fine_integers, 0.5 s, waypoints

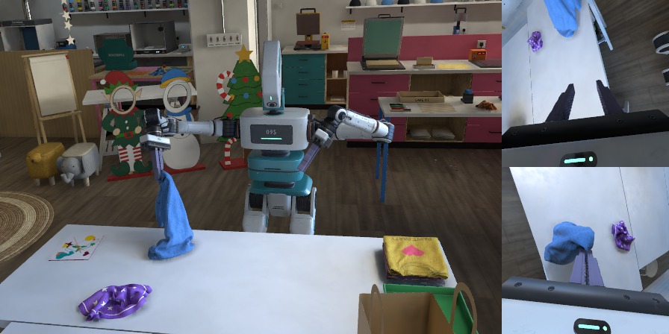R 633 -368 1042, 49 22 -84, 85 -34 40, 4. L 486 188 1049, 36 -50 -79, -91 0 -42, 51. Base. Camera 2229 408 1725, -91 -22 -35, -22 97 -4
63276,-36785,104220,23390,17282,8325,362,48643,18811,104921,19287,-21809,10040,5065,0,0,0

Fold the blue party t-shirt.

61135,-33157,111737,21688,18095,9514,47,48630,18818,104921,19289,-21811,10042,5065,-5,1,-3
